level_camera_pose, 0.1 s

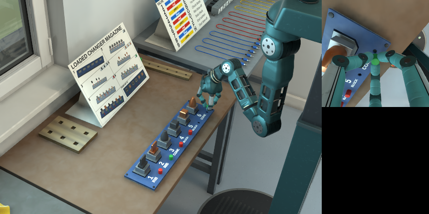R 266 1215 1512, 0 100 0, 87 0 -49, 10, tips 0 -13 151, 11 7 151, -12 7 151. Base. Camera 1264, 3 63 77, 100 -5 0
R566804628500600500587500451010t500500500i500500500m500500500 B500500500

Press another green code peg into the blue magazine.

R566806628499600500587501451000t500512494i484490490m516491490
